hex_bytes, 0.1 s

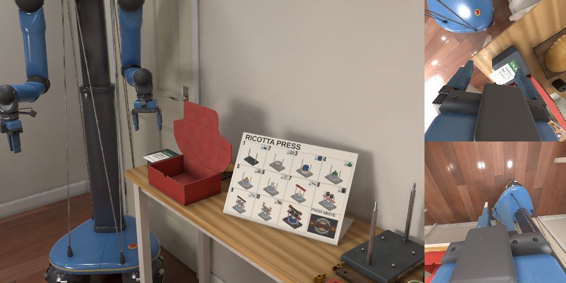R -790 682 1773, 1 100 0, -68 0 73, 26. L -282 661 1966, 5 100 1, 99 -5 -14, 94. Base. Camera 841, 0 35 94, 100 1 0

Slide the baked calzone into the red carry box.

800800800800800800BA48198D879B76683478E000800800800
